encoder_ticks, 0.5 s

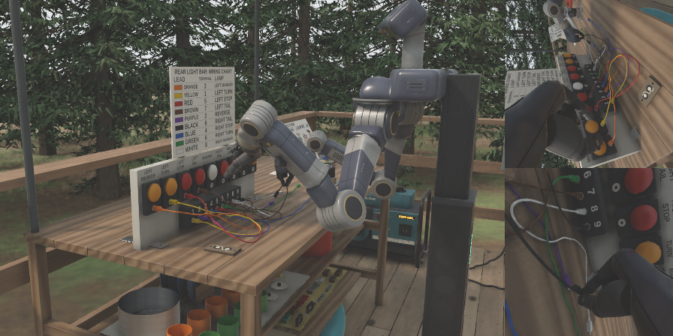R joints 33 20 -45 104 -2 -75 -22, 533 -217 101, 22 -44 -87, 89 45 0, 0, tips 16 40 125, 17 51 125, 6 45 63, -10 43 56, -22 42 51. L joints 83 53 -30 91 95 -110 -108, 401 441 286, 71 0 -71, 1 100 0, 13, tips 15 -27 124, 15 -67 126, 6 -44 74, -10 -41 66, -21 -39 59. Torso joints 646. Base. Camera -224 1534 556, 45 -87 -20, -89 -46 0
2425,2279,1539,3236,2031,1190,1799,0,16,40,125,17,51,125,6,45,63,-10,43,56,-22,42,51,2989,2649,1708,3086,3132,792,817,13,15,-27,124,15,-67,126,6,-44,74,-10,-41,66,-21,-39,59,646,0,0,2048

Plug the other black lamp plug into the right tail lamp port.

2420,2188,1538,3202,1882,1249,1913,0,17,58,118,20,35,120,6,45,63,-10,44,56,-21,41,51,2989,2649,1708,3086,3132,792,817,13,15,-27,124,15,-67,126,6,-44,74,-10,-41,65,-21,-38,59,646,0,0,2048
